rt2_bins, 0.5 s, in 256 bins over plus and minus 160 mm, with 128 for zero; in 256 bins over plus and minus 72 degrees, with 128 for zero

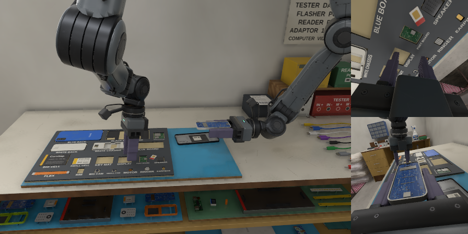R 166 -7 100, 37 93 1, 93 -37 0, 49. L 219 252 47, -9 16 -98, -99 9 11, 42. Base. Camera -499 472 499, 81 -42 -40, -46 -89 1

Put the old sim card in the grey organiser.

0 128 128 128 128 128 128 160 127 92 127 117 123 93 142 128 128 128
